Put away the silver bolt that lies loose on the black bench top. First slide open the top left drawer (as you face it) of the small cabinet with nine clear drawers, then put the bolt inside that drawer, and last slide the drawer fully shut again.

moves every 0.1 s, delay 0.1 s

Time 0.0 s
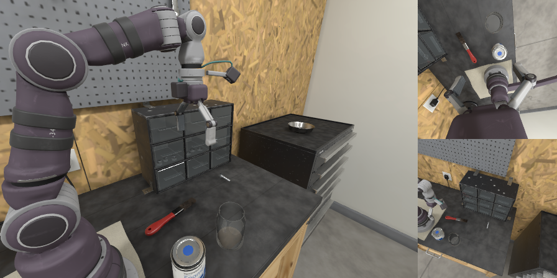C521 R495528329500600500563500423092e460495300

hold
R499501504501497501500
R498502509502492501500
R495504520505482503500
R492507531508472504500
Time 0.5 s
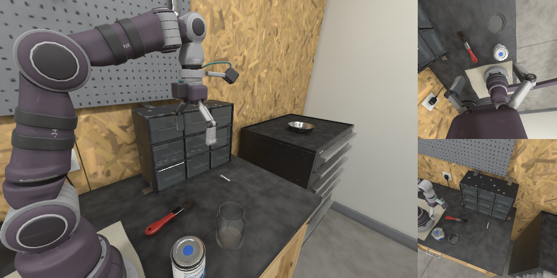C521 R495528331499600502570503429092e461495301

R490509540511464505500
R489510544513460504500
R487509545515459503500
R486509545517459502500
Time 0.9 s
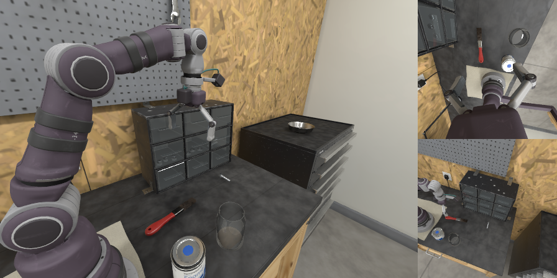C521 R492531344491599512591513461092e465497303

R485508544518459501500
R485508543519460501500
R483507541521461500500
R481507540523461499500
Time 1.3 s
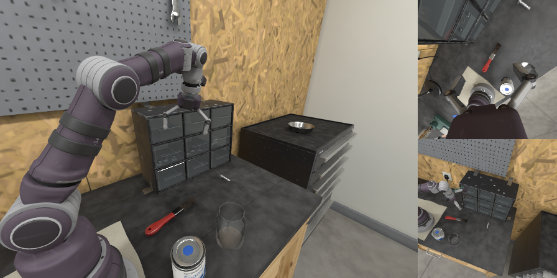C521 R486535360479594527597517518092e472502308

R476508542523464498500
R471511546522467498500
R469512545518475498500
R471513539513483498500
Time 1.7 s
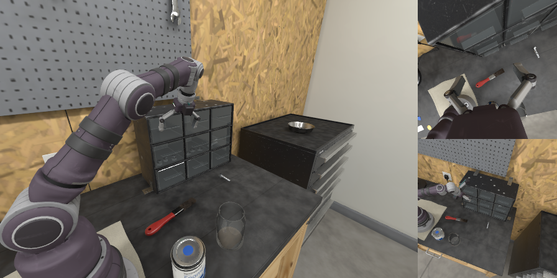C521 R477538375468586539582505557092e474507314

R477511530508491499500
R483509522
R489506514
hold
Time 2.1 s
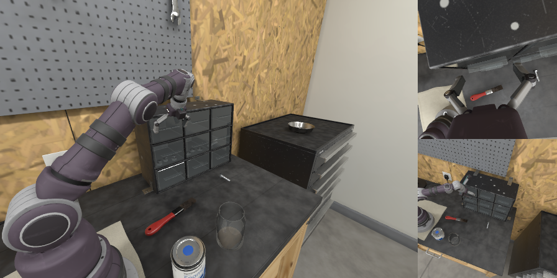C521 R470541383465584542577500564092e473509318

hold
hold
R500500500500500500468
hold
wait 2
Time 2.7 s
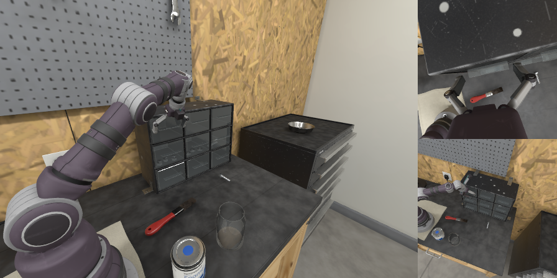C521 R469542385465584542577500564091e472510320

hold
hold
hold
hold
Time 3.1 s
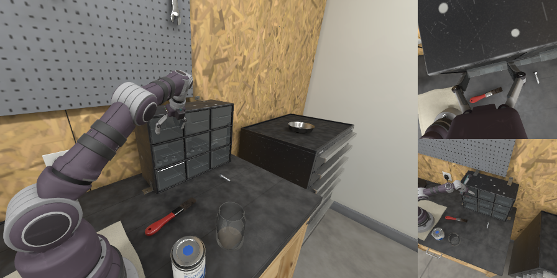C521 R470542385466584543577499563075e472510320

hold
R500501498
R503501495
R508501489
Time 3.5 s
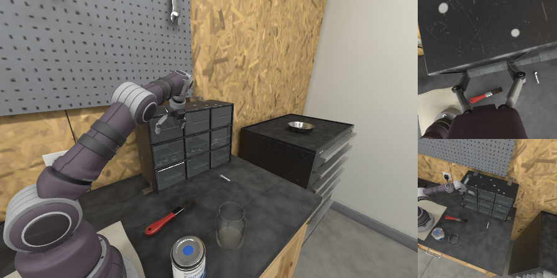C521 R470542385466584543577499563075e472510319

R514501481
R521501473
R526501467
R528501465
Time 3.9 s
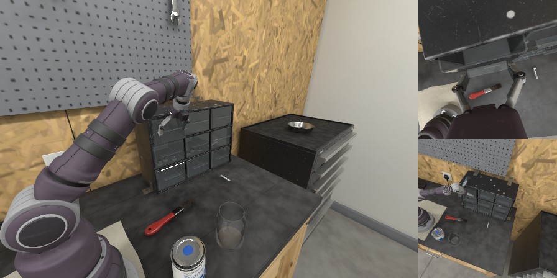C521 R474542379466583543577499563075e475508315

R526501467
R521501473
R515501480
R509501488
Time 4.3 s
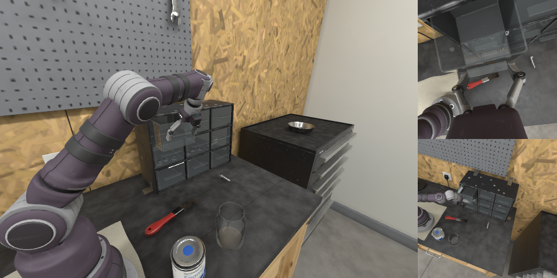C521 R483542368466583543577499563075e478506306

hold
hold
hold
R499501500499500500517
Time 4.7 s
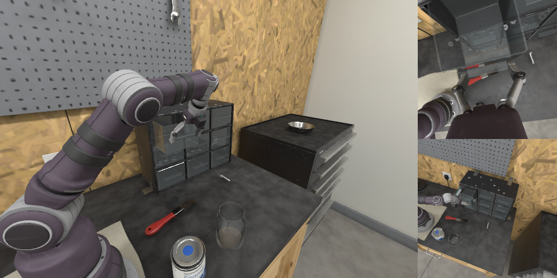C521 R486542365466584543577499563075e479505304

hold
hold
R500500500
hold
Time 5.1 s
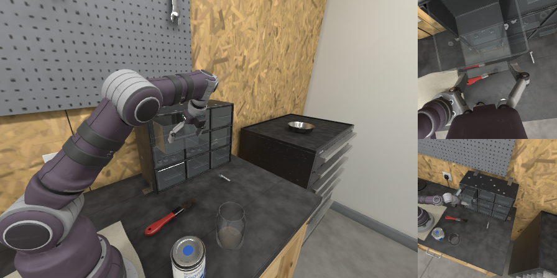C521 R485542365466584542577500563085e479505304

hold
hold
R505500496501499500500
R512500490501499499500
R526508487504496494500
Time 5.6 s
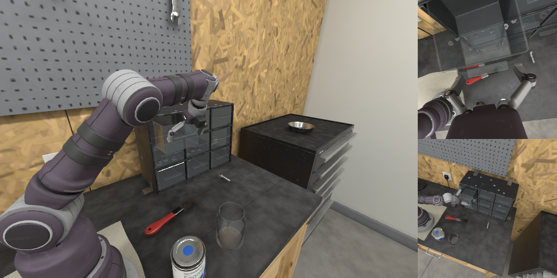C521 R486542365466584542577500564092e479505304

R540519488508492487500
R551532497512487479500
R556542507515483473500
R556548515516481468500
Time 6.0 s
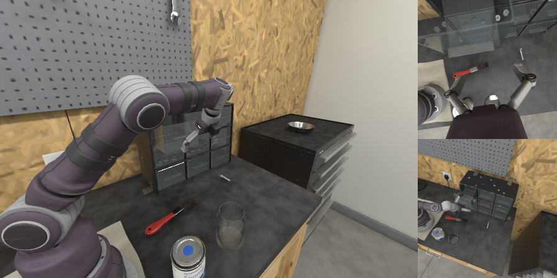C521 R498547362472584547571485569092e482508303

R554551518516480465500
R551550518515480463500
R547548517515480462500
R541544516513481461500
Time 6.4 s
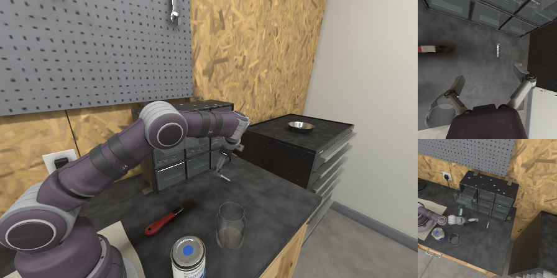C521 R516564367492581558541449576092e487517309

R535540516512482460500
R525534517509482459500
R515527520506483458500
R504519522502484458500
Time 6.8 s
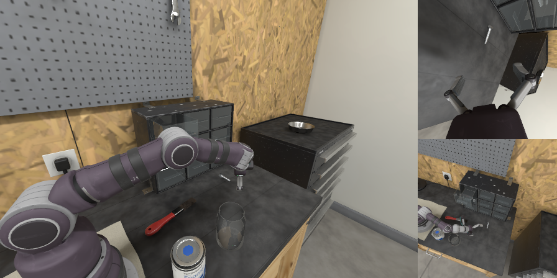C521 R529580373514569571488430570092e489529314

R494512525498485458500
R485506526495486458500
R478501528492487458500
R475501529490488459500e461498534
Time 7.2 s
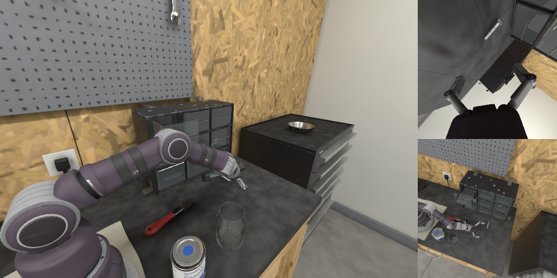C521 R528584381531560574449445566092e484529321

R475504531489489460500e456509535
R480511531490491465500e460525531
R486520531492493472500
R493524525494495482500
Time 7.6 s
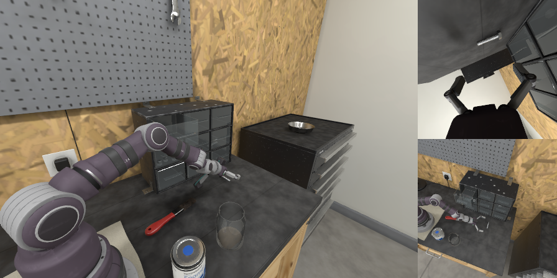C521 R520585391548550572423484562092e471531333

R498522516497498491500
R501515508
R501508503
R501503501500500500500
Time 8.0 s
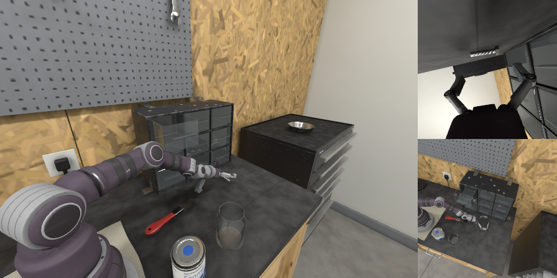C521 R519593398553545572419500559092e468544335

R500501500
hold
hold
R501508501500500500484
R502515503
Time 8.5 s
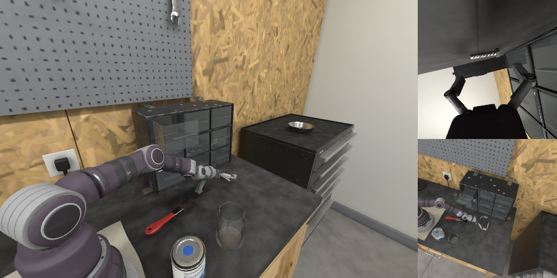C521 R519593398553545572419500559092e468545335

R502519504
R502517503
R501512502
R501508501
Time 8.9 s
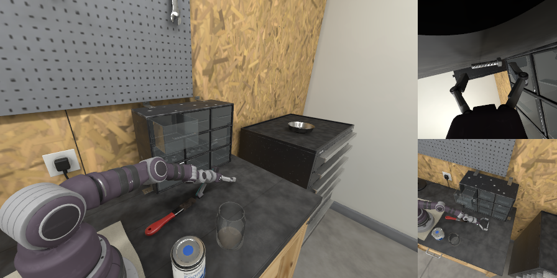C521 R519599399553545572419500559076e470552333

hold
hold
hold
hold
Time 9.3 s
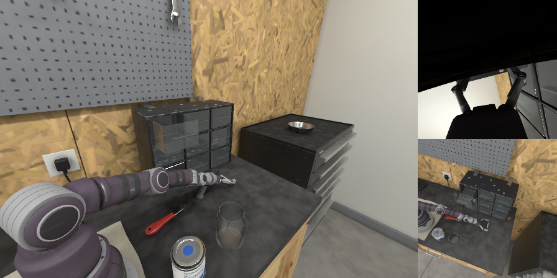C521 R520601400553545572419500559076e471557331

R499500500500500500464
hold
hold
hold
hold
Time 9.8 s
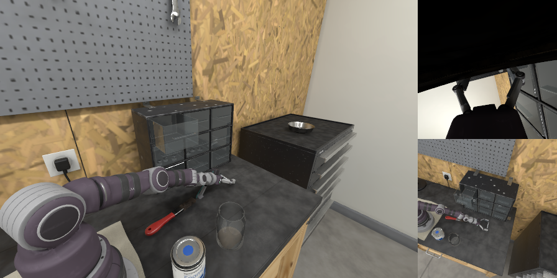C521 R519601400553545572419500559067e471556331

hold
hold
hold
hold
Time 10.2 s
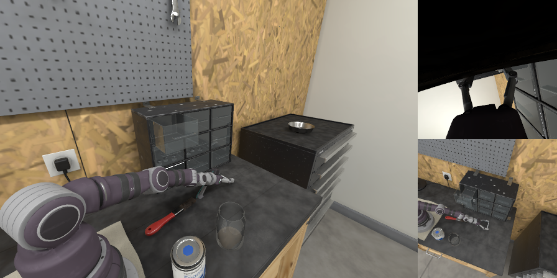C521 R519601400553545572419500559057e471556331

hold
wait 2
R500498500
R499489499
R498479497
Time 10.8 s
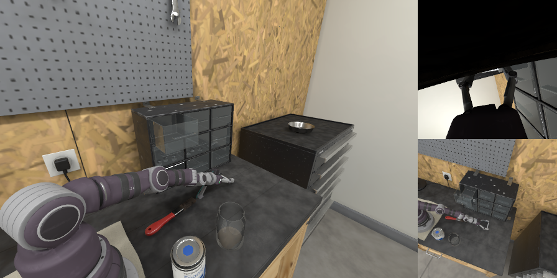C521 R519600400553545572419500559057e471556331

R496472494
R496471493
R496480495
R498490497
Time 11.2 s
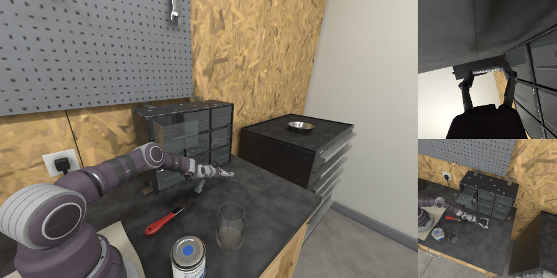C521 R518591398552545572419500559057e467541336

hold
R500499500
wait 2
R504492500502501504500
R509482499503503508500
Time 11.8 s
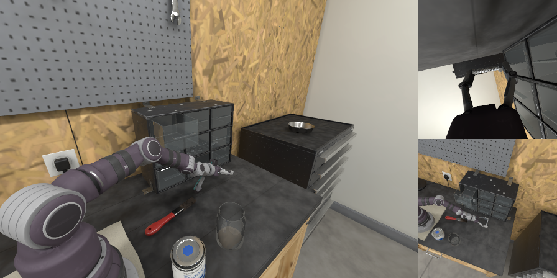C521 R518590397553545572419500559057e467539336

R517465497506506516500
R523450494508509523500
R524438490510511527500
R522431486511512529500
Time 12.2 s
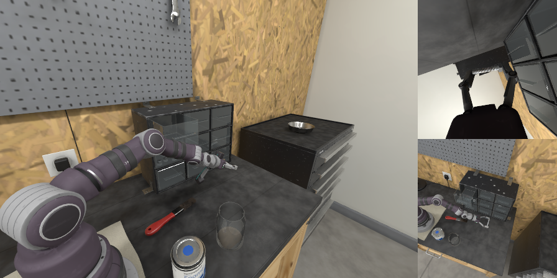C521 R524577396548551571426480564057e472529331

R515429481510513529500
R508428477510513528500
R497431472509512525500
R487434467508511522500
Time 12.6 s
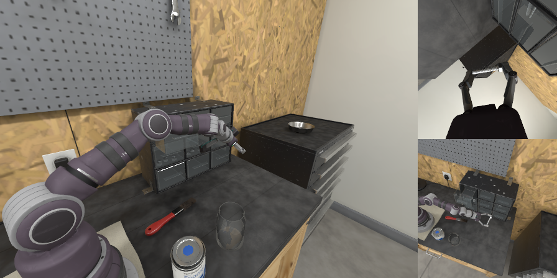C521 R529553389541557571449449570057e476516322

R474439466506510521500
R464443467505510521500
R454449474502510521500
R445454482499510522500
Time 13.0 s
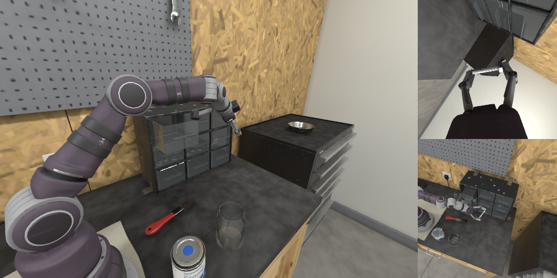C521 R520531378535561571473434570057e468502311

R437463494495509522500
R432470503493509522500
R430479511490509521500
R431488514489509520500
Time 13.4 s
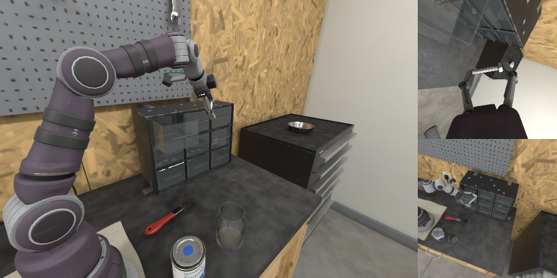C521 R501519375527571565495433574057e462498308

R439500514489508518500
R450512511490507515500
R467529507489504511500
R481544504488502507500
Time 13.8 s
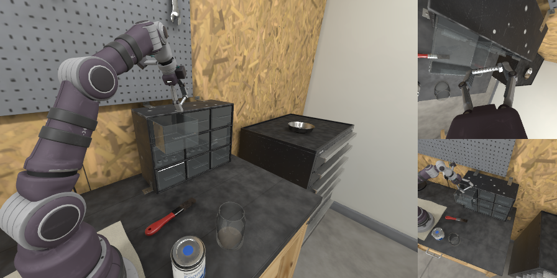C521 R480517379517583553516444582057e459500314

R492553501487500505500
R497553499487500504500
R499546498488500503500
R500538498490500502500
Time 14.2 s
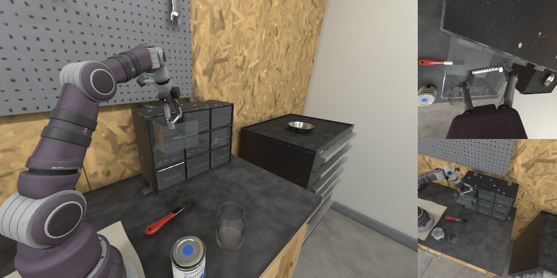C521 R476534380511591540521458588057e457501317

R500528499493499502500
R500520500495499501500
R500511500
hold
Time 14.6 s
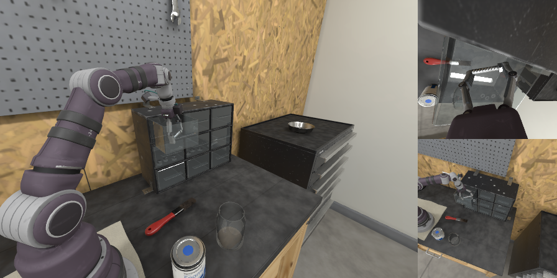C521 R476545380508595531522468592057e458504320

hold
hold
R500500500500500500511
hold
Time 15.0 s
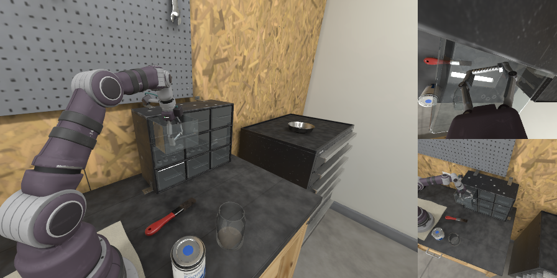C521 R476546380508595530521469593058e458504321

hold
hold
R500498500
R500490500503501500500
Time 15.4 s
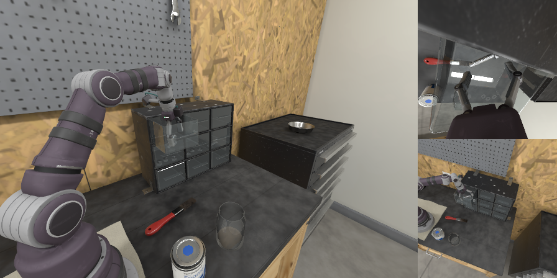C521 R476546380508595530521469593068e458504321

R500478500506501499500
R500459501511501498500
R501444501514500497500
R502439500515501497500
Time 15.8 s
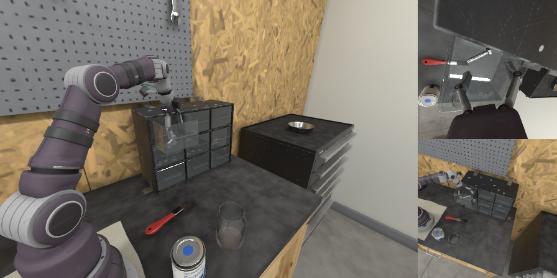C521 R476537380510592538522461590068e457502318

R505445497513503500500
R513461489510506508500
R521479480506510517500
R527496473503513525500
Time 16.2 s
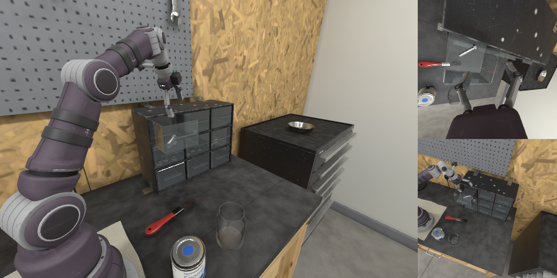C521 R479519377507586550530450581068e462500313

R528508469501515531500
R523519469498516535500
R517526472497517537500
R509529478495515536500
